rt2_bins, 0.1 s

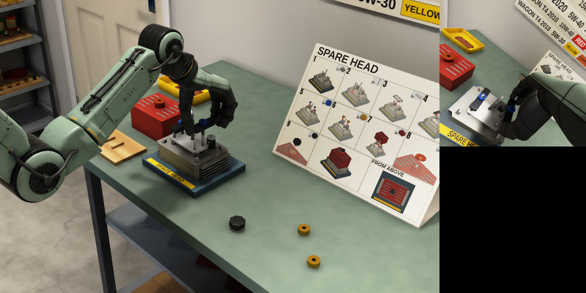R 712 -59 151, 0 0 -100, 98 -17 0, 59, tips 20 16 148, 28 96 150, 5 91 150, -16 88 146. Base. Camera -168 -759 785, 68 51 -53, 59 -80 0

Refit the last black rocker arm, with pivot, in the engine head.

0 128 128 128 128 128 128 158 128 127 129 128 128 128 128 128 128 128 128 128 128 128 128
